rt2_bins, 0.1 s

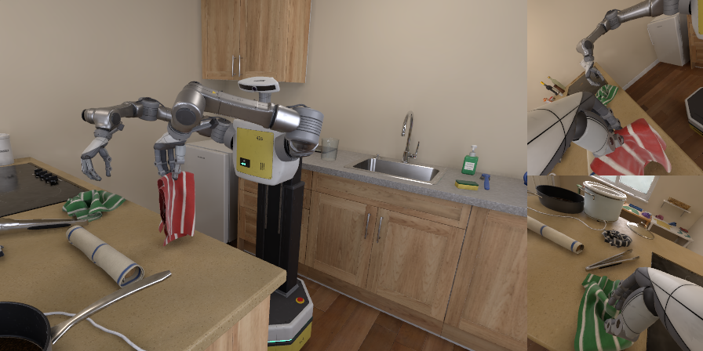R 675 -313 1032, -17 21 -96, 99 0 -17, 24, tips 15 30 134, 25 70 136, 7 71 136, -11 71 131. L 677 138 1127, 0 -1 -100, 8 100 -1, 0, tips 18 -45 133, 25 -60 136, 7 -59 135, -11 -54 131. Base. Camera 1231 890 1400, -77 -58 -28, -61 79 4

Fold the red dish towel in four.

0 128 128 128 128 128 128 195 128 128 128 128 128 128 128 128 128 128 128 128 128 128 128 128 128 128 255 128 128 128 128 128 128 128 128 128 128 128 128 128 128 128
